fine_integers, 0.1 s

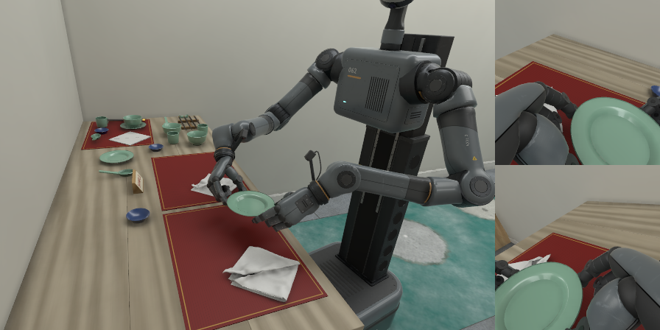R 635 34 858, -24 69 -68, 96 25 -9, 28, tips 17 16 123, 26 76 125, 6 44 74, -13 40 66. L 598 139 858, 25 -69 -68, -91 -41 9, 39, tips 17 -9 123, 27 -84 125, 6 -44 74, -13 -41 65. Base. Camera 1007 686 1319, -48 -77 -42, -86 51 5
63544,3375,85755,-14995,-18587,-5507,2779,1679,1562,12337,2617,7592,12484,560,4391,7390,-1315,4046,6553,59825,13860,85761,21231,-13089,8549,3892,1652,-852,12349,2693,-8396,12488,560,-4390,7362,-1319,-4085,6519,0,0,0

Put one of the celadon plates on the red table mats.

63760,3272,85657,-14989,-18569,-5485,2718,1734,1679,12338,2632,7541,12480,560,4394,7314,-1319,4045,6563,60051,13765,85648,21241,-13081,8502,3911,1709,-835,12351,2757,-8409,12490,560,-4393,7340,-1323,-4083,6529,-94,0,-28
